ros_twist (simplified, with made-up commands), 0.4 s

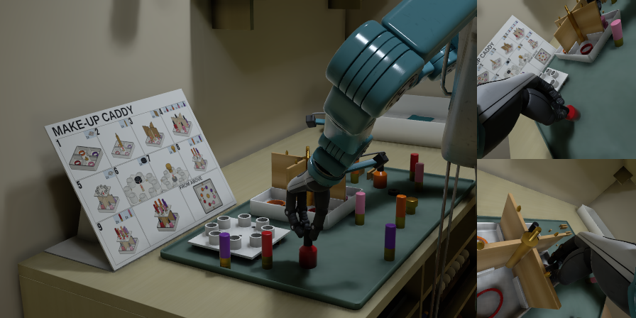R 405 -51 89, 0 0 -100, 50 -87 0, 11, tips 15 31 125, 24 56 126, 6 58 126. L 323 258 76, 0 0 -100, -94 35 0, 9, tips 15 -33 124, 23 -58 125, 6 -57 125. Base. Camera -208 1301 562, 52 -80 -28, -84 -54 -2

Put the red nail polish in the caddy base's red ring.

right_twist: {linear: {x: 0.000, y: 0.000, z: 0.008}, angular: {x: 0.00, y: 0.00, z: 0.00}}
right_gripper: {position: 0.025}
right_thumb: {thumb_x: -0.001, thumb_y: -0.019, thumb_z: 0.001}
right_index: {index_x: 0.000, index_y: 0.026, index_z: 0.000}
right_middle: {middle_x: 0.000, middle_y: 0.025, middle_z: 0.001}
left_twist: {linear: {x: 0.000, y: 0.000, z: 0.000}, angular: {x: 0.00, y: 0.00, z: 0.00}}
left_gripper: {position: 0.000}
left_thumb: {thumb_x: 0.000, thumb_y: 0.000, thumb_z: 0.000}
left_index: {index_x: -0.001, index_y: 0.002, index_z: -0.002}
left_middle: {middle_x: 0.000, middle_y: 0.000, middle_z: 0.000}
cmd_vel: {linear: {x: 0.000, y: 0.000}, angular: {z: 0.000}}
